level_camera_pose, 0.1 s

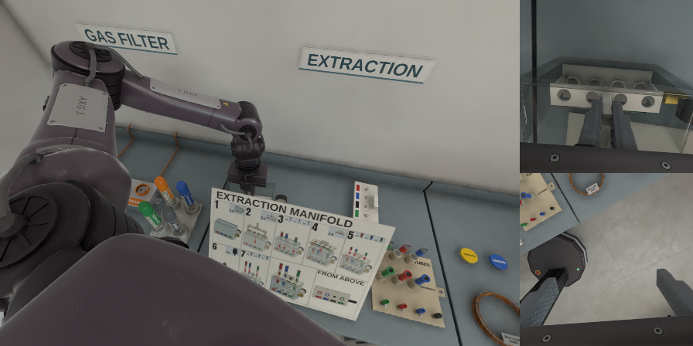R 567 247 -120, 0 100 0, 81 0 -59, 110. L -34 622 404, 0 100 -1, 99 0 -16, 9. Base. Head 36 52. Camera 724, 0 79 61, 100 0 0
R642562220500600500581500441110 L491655351500600499599500484009 B500500500 E500500

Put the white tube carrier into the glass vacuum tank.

L491656351500600499599500484024
